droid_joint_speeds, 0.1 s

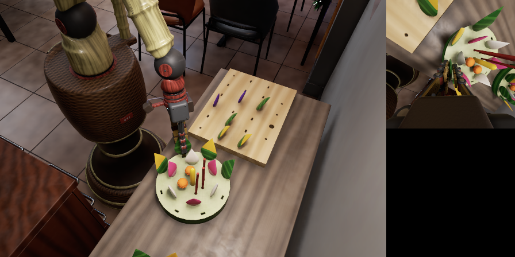R joints -8 6 31 112 -31 18 -29, 545 24 906, 28 -13 -95, 86 -40 30, 10. Torso joints 198. Base. Camera 935 -266 1640, -46 39 -80, 66 75 -1

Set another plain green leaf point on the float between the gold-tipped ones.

[0.00, 0.03, 0.06, -0.04, -0.07, -0.04, 0.08, 0.92, 0.000, 0.000, 0.000, 0.00]
